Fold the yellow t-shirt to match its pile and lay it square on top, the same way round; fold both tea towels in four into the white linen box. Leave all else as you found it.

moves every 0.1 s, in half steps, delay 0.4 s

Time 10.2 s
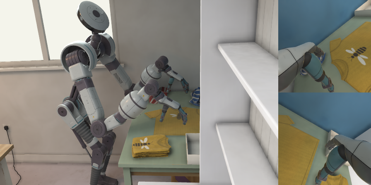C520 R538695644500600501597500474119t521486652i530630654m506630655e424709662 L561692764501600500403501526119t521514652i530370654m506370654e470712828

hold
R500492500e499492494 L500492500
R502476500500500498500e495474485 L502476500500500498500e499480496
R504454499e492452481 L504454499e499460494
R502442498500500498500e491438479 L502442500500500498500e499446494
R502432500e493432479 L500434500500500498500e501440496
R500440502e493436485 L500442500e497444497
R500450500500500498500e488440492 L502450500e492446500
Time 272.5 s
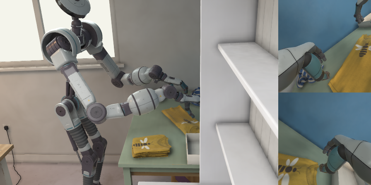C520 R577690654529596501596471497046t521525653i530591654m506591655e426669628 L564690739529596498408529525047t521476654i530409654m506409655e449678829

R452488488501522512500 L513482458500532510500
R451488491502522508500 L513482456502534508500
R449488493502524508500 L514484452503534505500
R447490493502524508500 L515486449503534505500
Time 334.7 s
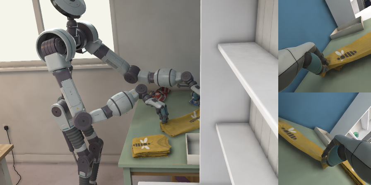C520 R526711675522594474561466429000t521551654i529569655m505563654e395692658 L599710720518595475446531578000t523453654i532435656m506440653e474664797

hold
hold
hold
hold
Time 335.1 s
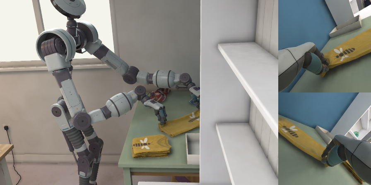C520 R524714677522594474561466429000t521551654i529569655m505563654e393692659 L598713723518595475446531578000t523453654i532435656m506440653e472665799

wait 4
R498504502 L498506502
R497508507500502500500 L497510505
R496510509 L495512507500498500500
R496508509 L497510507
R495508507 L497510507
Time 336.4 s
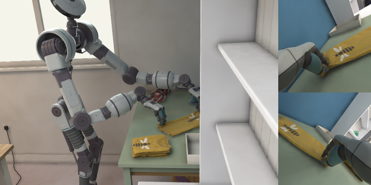C520 R523716679522594473560466428000t521551654i529569655m505563654e392693661 L597716724518595475445531577000t523453654i532435656m506440653e470666800

hold
hold
R498500502t504531486i500479491m501491495 L500498502t503467486i497523490m501506497
R498498502t502518492i500489495m501499498 L498498502t501479491i497512494m500498499
R497496505t500495498i500505499m501513500 L497496505t500501497i499493499m500486501
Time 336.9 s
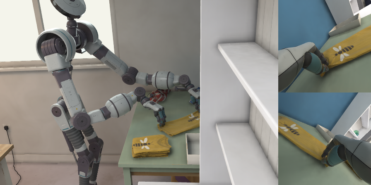C520 R523717680522594474560466428000t521551654i529569655m505563654e392693661 L597716725518595475445531577000t523453654i532435656m506440653e470667800

Rt499481500i500516500m501520501 Lt500516499i501482499m500480501
R497498505t500478500i500517500m500519500 L499496504t500518500i501482500m500483501
R499498504t500483501m500511500 L499498504i500485500m500487501
R499498504t500494500i500503500m500504500 L497498505t500505500i500495500m500494501
R498496502 L497498503
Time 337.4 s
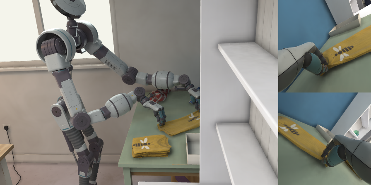C520 R522717680522594474560466428001t522549652i530571654m506570654e392693662 L596716725518595475445531577001t521452652i529431655m506431653e470667801

R497496503t500501500 L499496504
R497498503 L499496504
R498500502
hold
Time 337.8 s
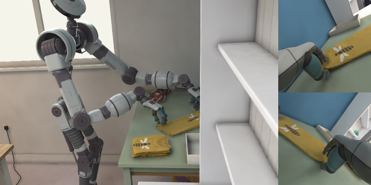C520 R522716681522594474560466428035t521530653i530586654m506585654e391693662 L596715726518595475445531578034t521469653i530415655m506415654e469667802

hold
R500474502500496500500t500498500i500502500m500502500e508496490 L498474498502498500500t500502500i500498500m500498500
R503448505500492502500t500494500i500506500m500506500e515494484 L495450497504494501500t500505500i500495500m500494500
R506428507503486503500e520490481 L491432496505490503500t500506500i500494500
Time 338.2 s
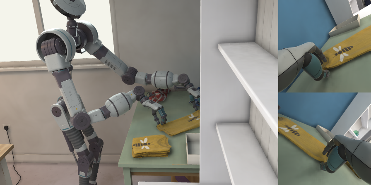C520 R522716682522594474560466428034t521531653i530585655m506585654e391693662 L595715727518595475445531577034t521469653i530415655m506415654e469667803

R506436509503480505500e517490478 L485438495505486505500i500496500m500496500
R508456508501474504500e509490467 L482458494503482503500
R510480510499468504500e501490459 L482482494502480502500
R510496510499466504500e498488453 L480498494502480502500
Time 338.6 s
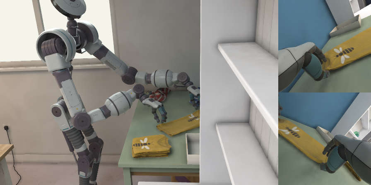C520 R522709682523594475563467430041t521527653i530589655m506589654e394692660 L595708726518596477443529576041t521472653i530412655m506411654e469667805

R512496510499464504500 L480494494502480502500
R514494509498464502500 L478494495502478502500
R514496509500464502500 L476498493502478502500
R514498507500466502500 L474498494504480501500
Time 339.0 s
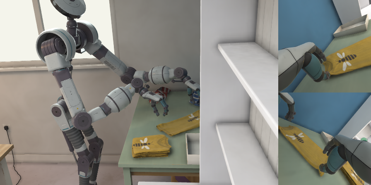C520 R524701685523595480577469444046t521525653i530591655m506591654e395690652 L591701725519596481432526569046t521475653i530409655m506409655e465670807

R516498507499466504500 L474496494504480501500
R518498508499464504500 L472498494503478503500
R520498506501464504500e516470443 L472500492502478502500
R520500506501464504500 L470498493504478501500
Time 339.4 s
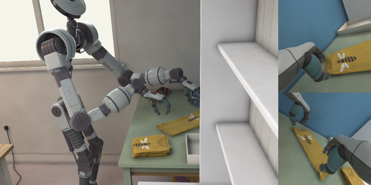C520 R527700687526595485589471466046t521525653i530591655m506591654e395687642 L586700724520597486422525558046t521475653i530409655m506409655e459675804

R522498505501464504500 L466498493504478501500
R524498507501464504500 L466496493502480502500
R524500507501464504500 L466500493503480503500
R526502506498464502500 L466500493505478503500e480512486
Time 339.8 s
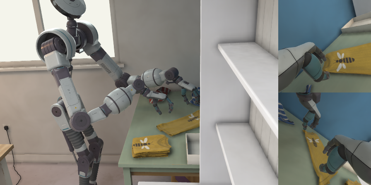C520 R531699689526596490596473490046t521525653i530591655m506591654e399681632 L581699723521597490414523546046t521475653i530409655m506409655e452680800

R528500504498466502500 L463500492504478501500e486508503
R528500504501466504500 L459498493504480501500e486508501
R528500506501464506500 L457500493503480503500e485508499
R530500504501464504500 L457498491503478503500e490504502
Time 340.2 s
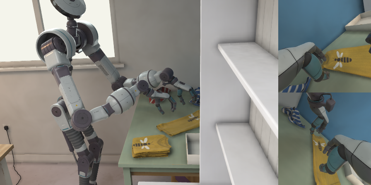C520 R536699691525597496596476516046t521525653i530591655m506591654e405673623 L573699722520598495408521532046t521475653i530409655m506409655e446684796

R531500503501464504500 L457500491502478502500e487506495
R533502503499464504500 L455502490503480503500e480512484
R533500503499464504500 L453500490503480503500e487508489
R535500502499466504500 L451498491505480503500e494502499
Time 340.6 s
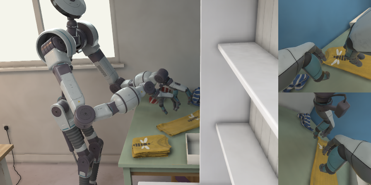C520 R541699692523597500589479540046t521525653i530591655m506591654e413664616 L565698721520598500404519518046t521475653i530409655m506409655e443686796

R537500502499466504500 L451500493505480503500e493502497
R535500502501468504500 L453500492503480503500e498502498
R531502501501472504500 L455504492503482503500e503500505
R525500501499478504500 L464500494502486502500e502500502
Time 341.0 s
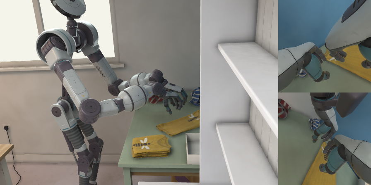C520 R548699693520598504577481561046t521525653i530591655m506591654e424654613 L555698719518598504402518503046t521475653i530409655m506409655e440687795

R521498501498482502500 L472498496502490502500e496502493
R511500502500490502500 L485500497
hold
L500500500
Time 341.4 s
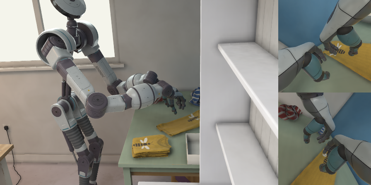C520 R555699694517598508562483577046t521525653i530591655m506591654e433648615 L545699718516598508402517490046t521475653i530409655m506409655e439688795

hold
hold
hold
B504498500
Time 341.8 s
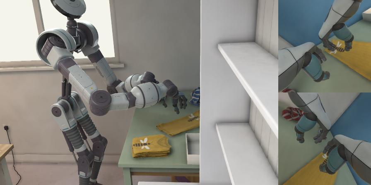C520 R557698694515598509557484580046t521525653i530591655m506591654e435647617 L542698717516598509402517487046t521475653i530409655m506409655e439688794

B514491500
B527483500
B538476500
B543474500
B540476500
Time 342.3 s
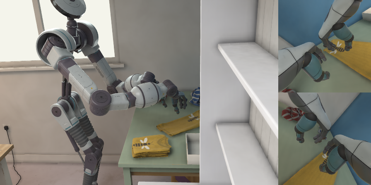C520 R557698693515598509557484580046t521525653i530591655m506591654e437647615 L543698717516598509402517487046t521475653i530409655m506409655e440688793

B530482500
B515491500
hold
hold
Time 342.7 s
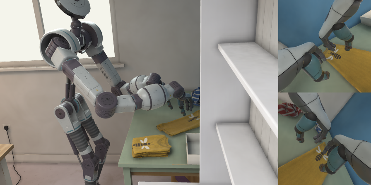C520 R571699679515598509557484580046t521525653i530591655m506591654e450647601 L556699703515598509402517487046t521475653i530409655m506409655e454688779

hold
hold
hold
hold
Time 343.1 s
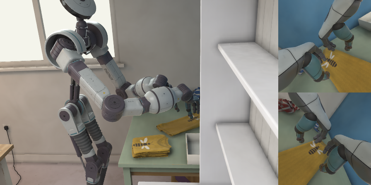C520 R575699675515598509557484580046t521525653i530591655m506591654e453647598 L561699698515598509402516487046t521475653i530409655m506409655e457688775

hold
hold
hold
hold
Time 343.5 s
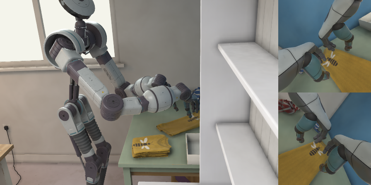C520 R575699675515598509557484580046t521525653i530591655m506591654e453647598 L561699698515598509402517487046t521475653i530409655m506409655e457688776

R504516499497502505500 L502516502497498505500
R508530498496504509500 L503530503494496510500
R508544500493504514500 L503544505491494514500e506496509
R510548500491504514500 L506548507491494514500e517490523
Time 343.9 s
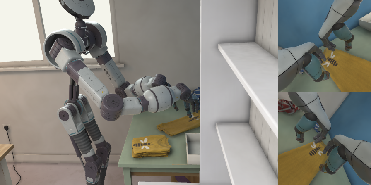C520 R575698675515598509557484580046t521525653i530591655m506591654e453647598 L560698699516598509402517487046t521475653i530409655m506409655e457688776

R509546502492504512500 L508546506492496512500e512492518
R504544501494502510500 L503544503492498510500e499500506
R502534502495502507500 L500536500494500508500
R502526500495500505500 L500526500495500505500
